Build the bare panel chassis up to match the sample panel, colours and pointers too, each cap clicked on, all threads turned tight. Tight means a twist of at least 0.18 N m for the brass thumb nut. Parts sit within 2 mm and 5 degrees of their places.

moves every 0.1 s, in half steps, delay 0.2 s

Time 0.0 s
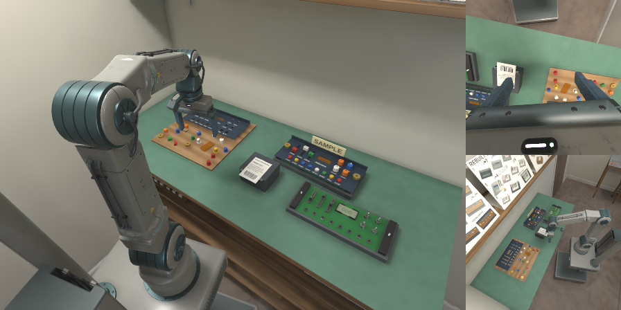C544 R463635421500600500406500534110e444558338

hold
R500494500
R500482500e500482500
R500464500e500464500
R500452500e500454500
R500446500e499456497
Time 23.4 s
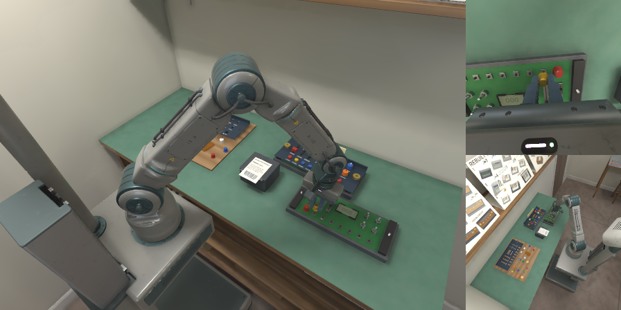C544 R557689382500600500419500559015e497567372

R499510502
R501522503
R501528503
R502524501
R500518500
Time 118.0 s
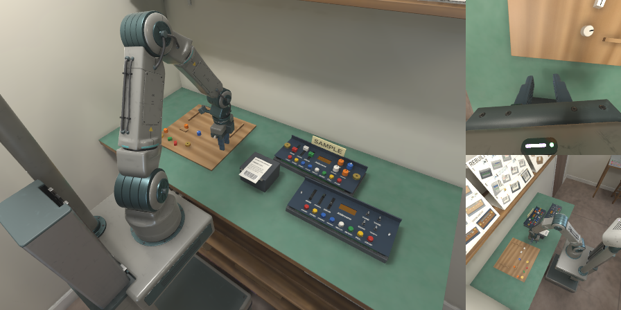C544 R473684461500600500540500591034e441556417

R391500564500494500500
R391500564502494501500
R394504561502494501500
R409520552500494500500
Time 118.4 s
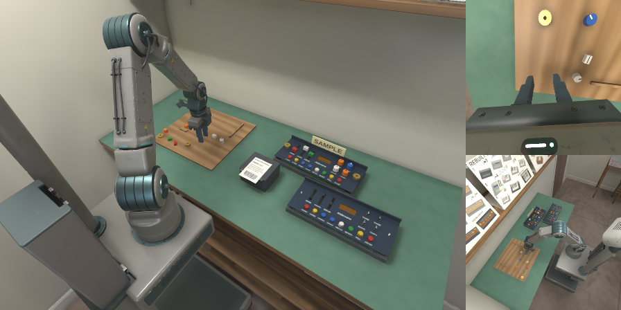C544 R450684475500600500537500593034e429559422

R428538541
R458546524499498502500
R485540508
R500522500502500501500
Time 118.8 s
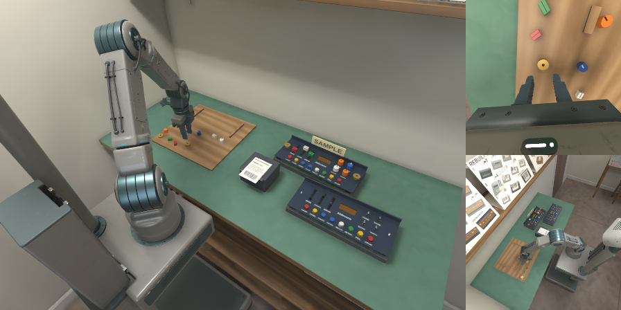C544 R434690484500600499534501594034e421565429

R501508498
hold
hold
R500518500
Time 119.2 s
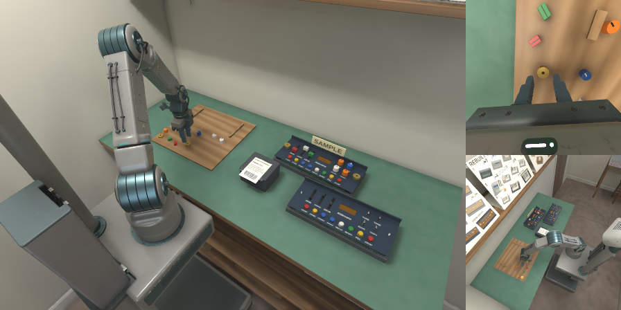C544 R434693484500600500534500594034e421567430

R500538500
R500546500
R500540500
R501524498
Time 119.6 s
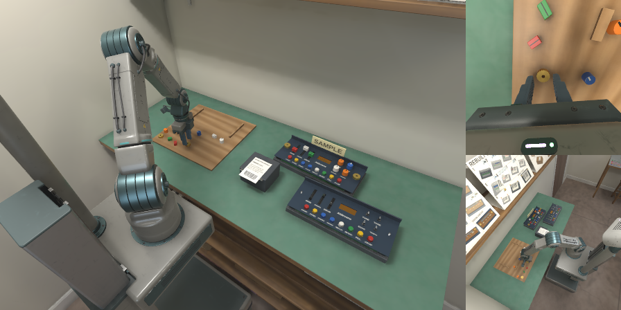C544 R434700484500600500534500594034e421570434

hold
R500500500
R500498500500500500467
hold
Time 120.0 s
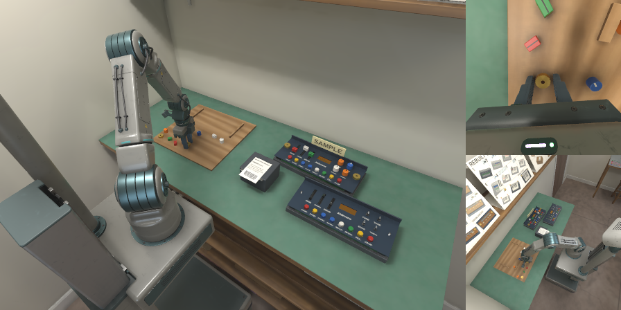C544 R434703484500600500534500594034e422572436

R500500500
hold
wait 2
R500478500
R500454500
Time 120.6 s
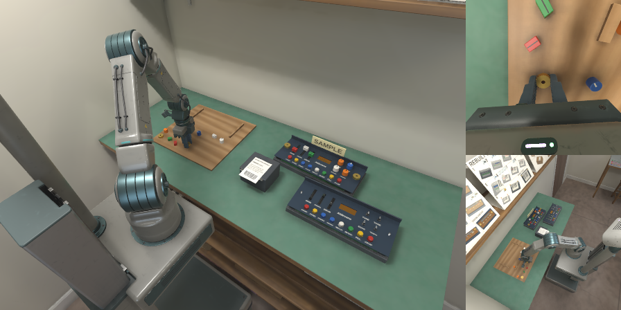C544 R434703484500600500534500594023e422572436

R506424496500498500500
R519408487500492500500
R552424465500480500500
R585456441500468500500
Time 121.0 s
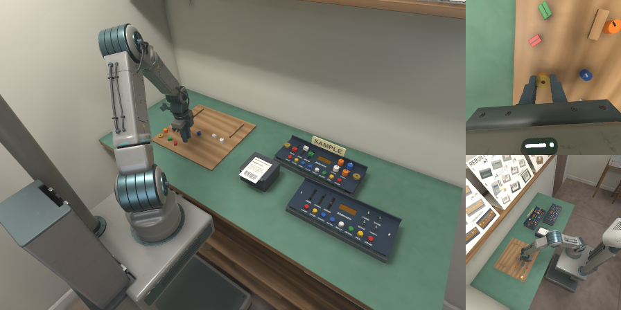C544 R436689483500600500532500595023e422564427

R604482429499462502500
R607494427499460502500
R606498424498458499500
R606500424500458500500
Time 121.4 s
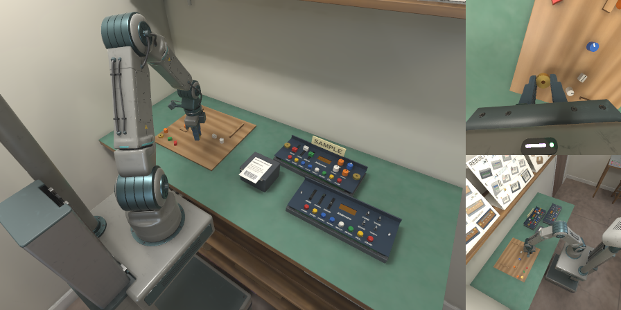C544 R456683469499600500506500600023e435556418

R609500423500458500500
R608500425500458500500
R606500424498458499500
R608500425500458500500
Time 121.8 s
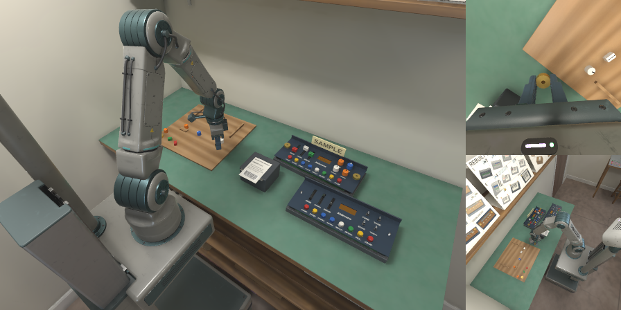C544 R478683453500600500476499597023e450553410

R608498425500458500500
R610498426500458500500
R607500427500458500500
R608502425500458500500
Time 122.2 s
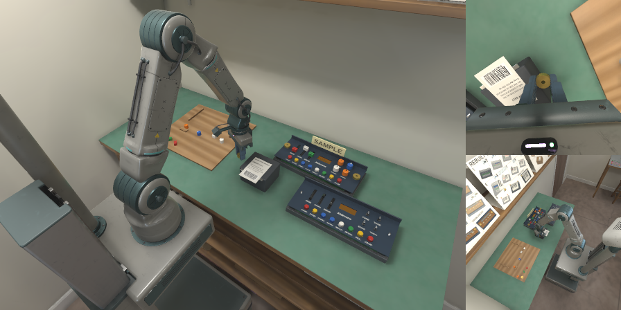C544 R501683437500600500447500585023e463553402

R608500425501458498500
R608500425501460498500
R606500424500460500500
R606502426500458500500
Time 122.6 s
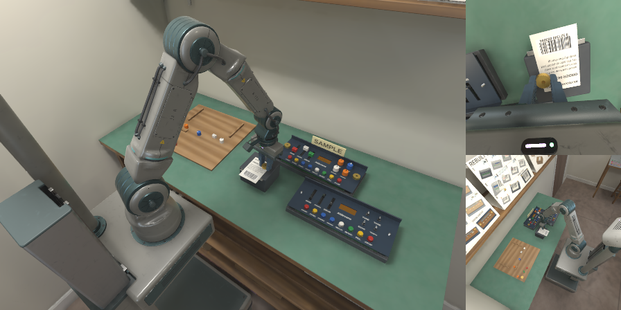C544 R524683420500600500424500565023e477556392

R599504431501460498500
R588508440501466498500
R562516458500478500500
R535522477500488500500
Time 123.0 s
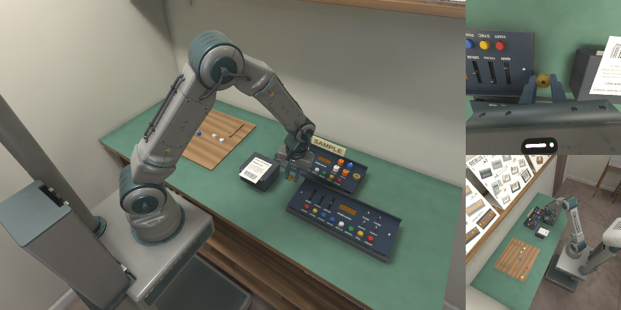C544 R545684406500600500409500542023e489562383

R512516493499494497500
hold
R498500499500500500500
hold
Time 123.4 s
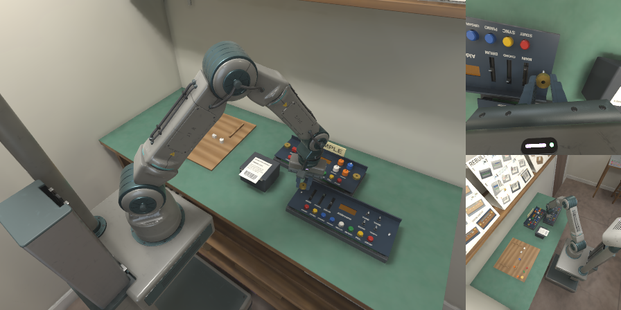C544 R550687403500600500407500536023e493565382

hold
hold
R499508502
R499518502
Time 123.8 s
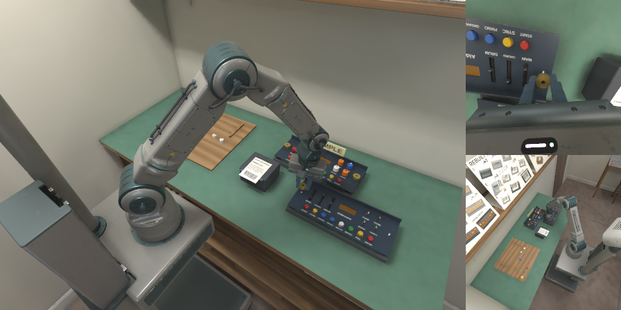C544 R550687402500600500407500536023e493565381

R500524500
R500522500
R500516500
R500510500
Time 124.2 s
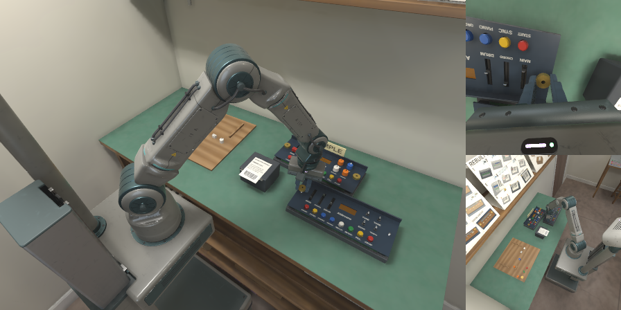C544 R550691403500600500407500536023e495567382

R500508500
R500506500
R498504499
hold
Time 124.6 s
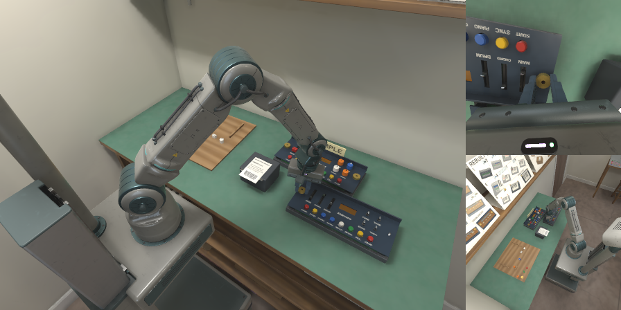C544 R550693403500600500407500536023e496568383

hold
R500500500500542500500
R500500500500586500500
R500500500497604501500
R500500500497604501500
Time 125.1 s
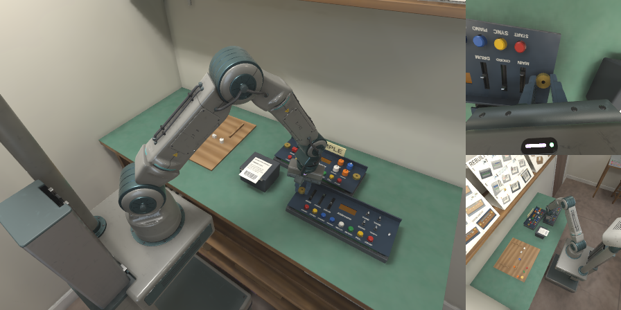C544 R550693403500600500416500554023e495568386

R500500500500604500500
R499500497500606500500
R499500497498606499500
R498500499498604499500
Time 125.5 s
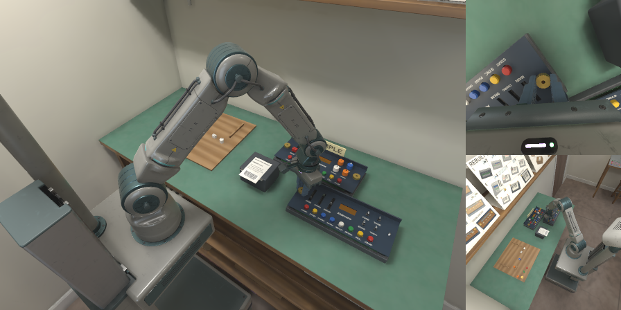C544 R550693403500600500477500597023e493569393

R498500499497604501500
R498500499497604501500
R500500500497604501500
R500500500498604499500
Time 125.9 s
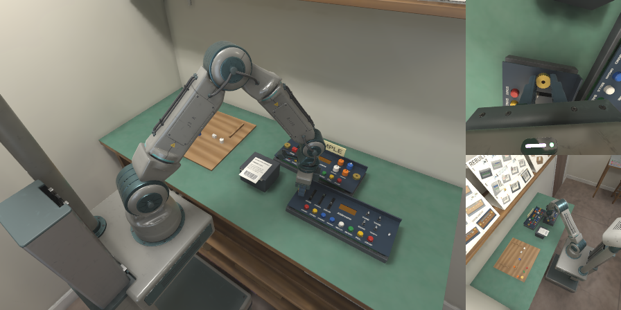C544 R550693403500600500552500585023e490570401

R500500500498606499500
R500500500500606500500
R501500498498604499500
R501500498498604499500
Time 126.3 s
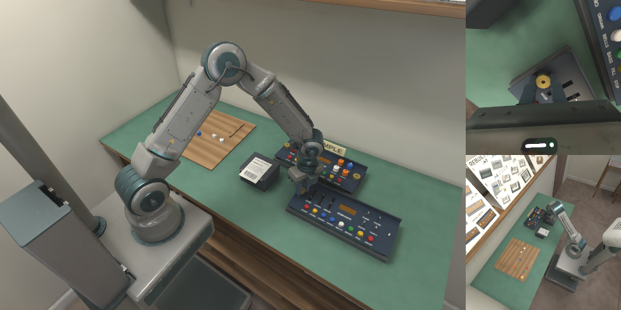C544 R549693402500600500597500525023e488573410

R501500498500604500500
R501500498498606499500
R503500499498606499500
R503500499498598499500
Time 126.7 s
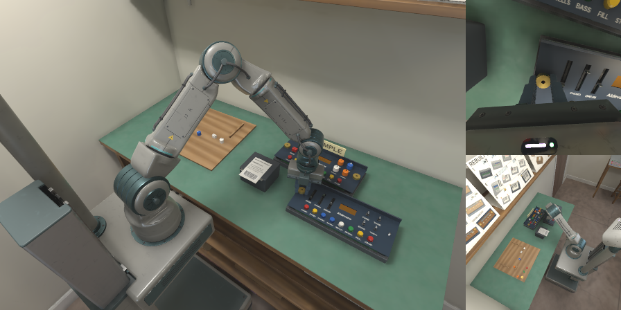C544 R549693403500600500587500451023e485577418

R503500499498562499500
hold
hold
hold
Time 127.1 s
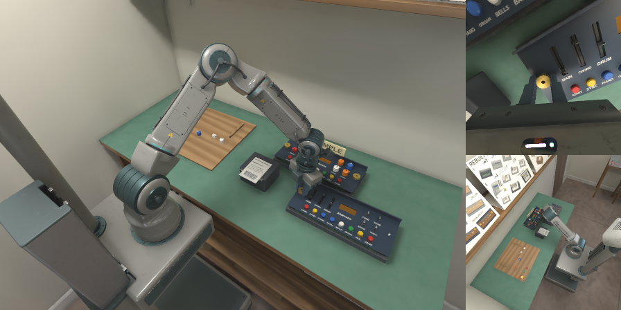C544 R549693403500600500547500412023e484580422

R500500500500500500500
hold
hold
hold
R500500500500498500510
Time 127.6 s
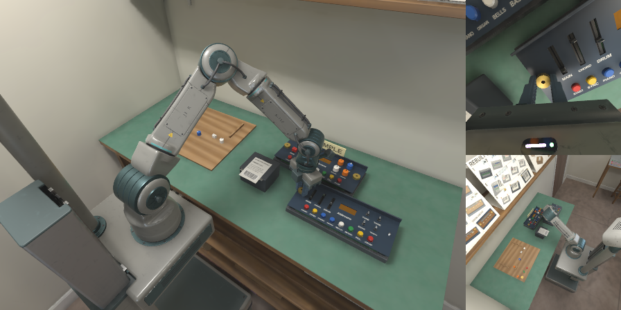C544 R549693403500600500546500411023e483580422

R501500498500500500508
R500500500500500500500
R500500500
R500500500500482500500
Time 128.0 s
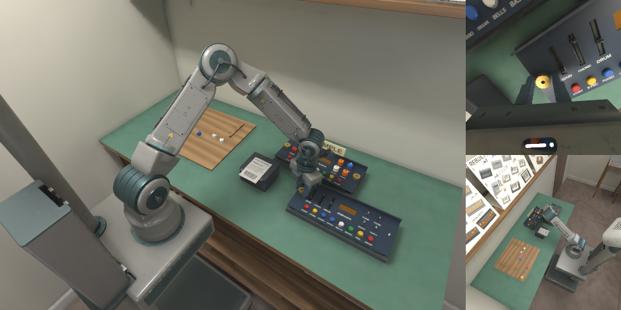C544 R549693403500600500546500411031e484580422

R501500498500440500500
R503500499500402500500
R502500501500388500500
R500500500500386500500
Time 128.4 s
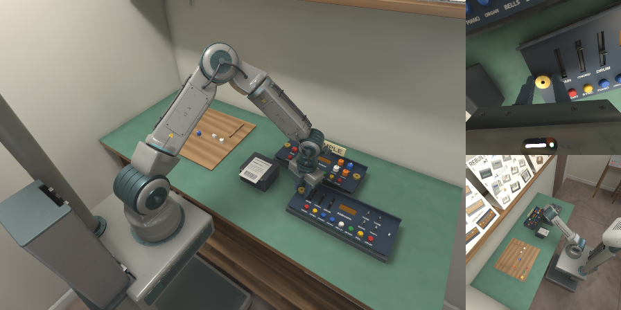C544 R549694403500600500577500436031e485578418

R500498500500386500500
R500500500502386501500
R500500500502386501500
R500500500500386500500
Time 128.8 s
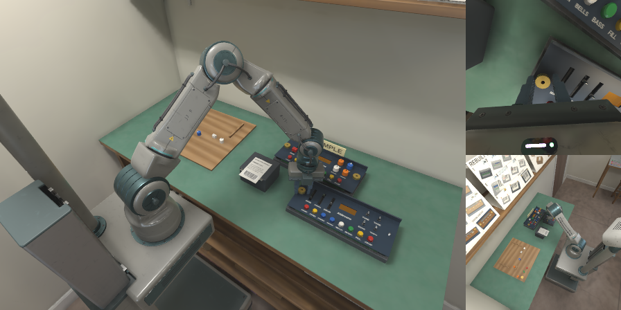C544 R549694403500600500599500514031e488573410

R498498499500386500500
R500500500500386500500
R500500500502386501500
R500500500502386501500
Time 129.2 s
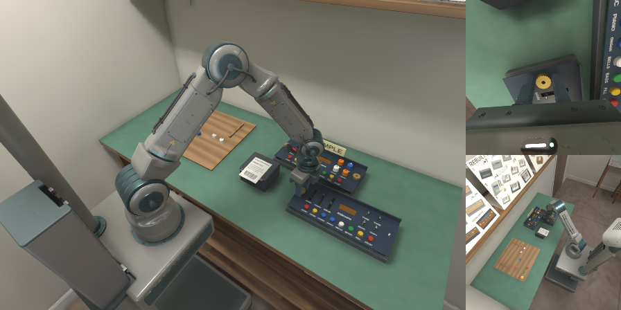C544 R550694402500600500555500583031e491570401

R500498500500386500500
R499500502500388500500
R499500502500388500500
R500500500500386500500
